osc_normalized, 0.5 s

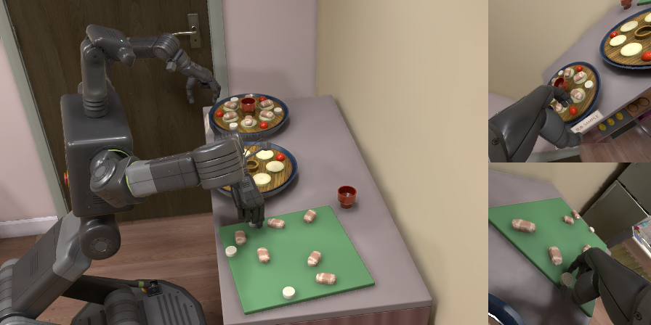R 392 -269 29, 0 0 -100, 13 -99 0, 16, tips 15 26 124, 15 70 125, 6 43 73, -10 40 66, -21 39 60. L 401 296 118, 0 0 -100, -97 26 0, 62, tips 15 -8 124, 24 -85 126, 6 -86 126, -10 -40 66, -22 -39 60. Base. Camera 54 -1394 1063, 22 78 -58, 95 -31 -5

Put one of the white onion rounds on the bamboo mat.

[0.002, -0.006, 0.148, 0.000, 0.000, 0.000, 0.75, 0.000, 0.000, 0.000, 0.000, 0.000, 0.000, 0.000, 0.007, -0.018, 0.002, 0.006, -0.018, 0.001, 0.006, -0.019, 0.000, 0.000, 0.000, 0.000, 0.000, 0.000, -0.30, 0.000, 0.000, 0.000, 0.000, 0.000, 0.000, 0.000, 0.000, 0.000, 0.000, 0.000, 0.000, 0.000, 0.000, 0.000, 0.000, 0.000, 0.000]
